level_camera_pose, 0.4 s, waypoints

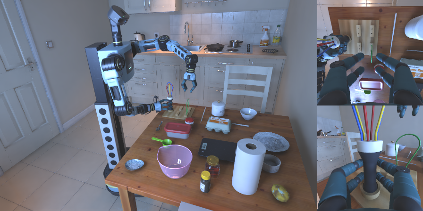R 46 718 1433, 96 0 27, 27 0 -96, 21, tips 18 -19 130, 19 18 130, -19 18 130, -19 -19 130. L 181 569 1349, -8 100 4, 93 9 -36, 25, tips 19 21 131, 19 -21 131, -19 -21 131, -19 21 131. Base. Camera 788, -3 45 89, 100 7 0
R512680608596500527527500404021t500500500i500500500m500500500r500500500 L545642587492600504593509464025t500500500i500500500m500500500r500500500 B500500500

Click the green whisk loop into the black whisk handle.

R512680608596500527527500404007t500530484i501457468m501457469r501544468 L545653587493600504593507464026t500501500r500500499
